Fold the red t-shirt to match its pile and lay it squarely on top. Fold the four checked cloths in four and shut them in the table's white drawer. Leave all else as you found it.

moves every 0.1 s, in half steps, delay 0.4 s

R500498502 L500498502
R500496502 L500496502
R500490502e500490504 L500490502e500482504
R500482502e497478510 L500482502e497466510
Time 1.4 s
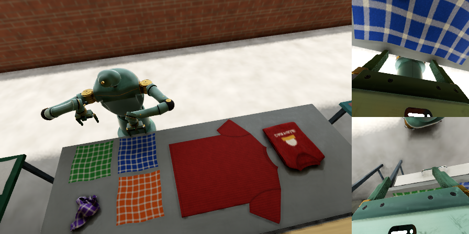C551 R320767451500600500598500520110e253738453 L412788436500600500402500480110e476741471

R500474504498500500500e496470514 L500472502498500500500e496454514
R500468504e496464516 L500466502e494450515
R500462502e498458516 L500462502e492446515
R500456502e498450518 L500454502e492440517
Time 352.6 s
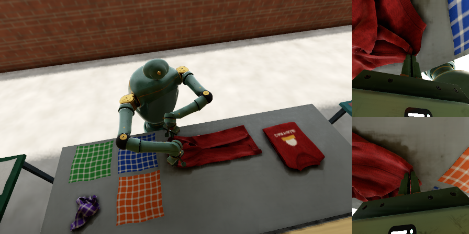C551 R489775367500600500435500424005e418710374 L482775421500600500415500552002e543713460

R520456498500532500500 L517456512502468502500
R522464501502532502500 L519464510500468502500
R522470501502532504500 L521470510498468504500
R528474503501532506500 L523474511495468506500e527480525
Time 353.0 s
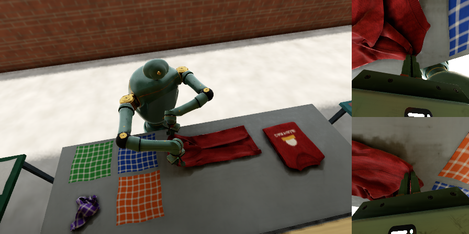C551 R491767367500600500422500437005e421705375 L483767423500600500407500536002e545704462

R532474504501532506500 L527476511495468506500e531486528
R536476504501532506500 L531478512495468506500
R536480504501532506500 L533480512496468504500
R532486504502526504500 L529484511498474504500
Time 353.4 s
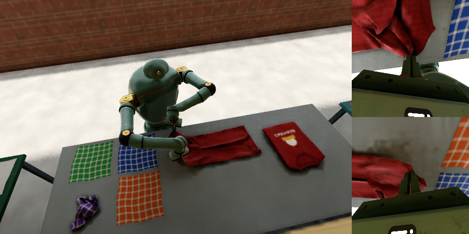C551 R497759367497600502409498459005e427702376 L488759425497600498401498511002e550697467

R526490505502518504500 L521490508498482504500
R514496504500510502500 L511496505500490502500
hold
hold
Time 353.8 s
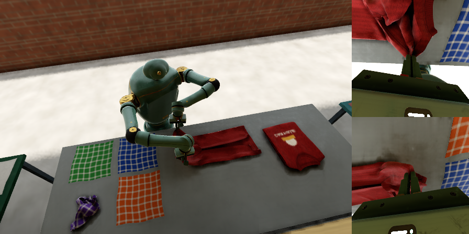C551 R503755367494600505403495478005e437701380 L494756427495600494401495491002e556694473

R498498500
hold
hold
hold
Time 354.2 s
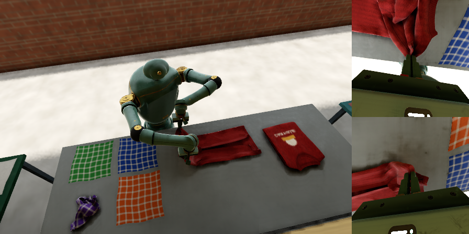C551 R506755368493600505401493485005e440700381 L496755428494600494401493485002e557694475

hold
L500498502
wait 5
B501501500
B502504500
B505508500
B507512500
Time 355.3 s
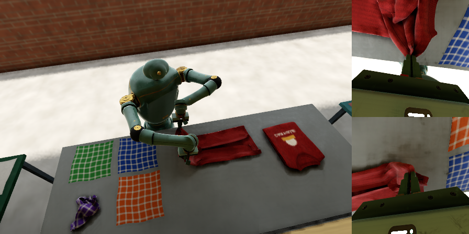C551 R506755368493600505401494484005e440700381 L496755428494600494401493485002e557694475

B509515500
B510519500
B512522501
B514525501
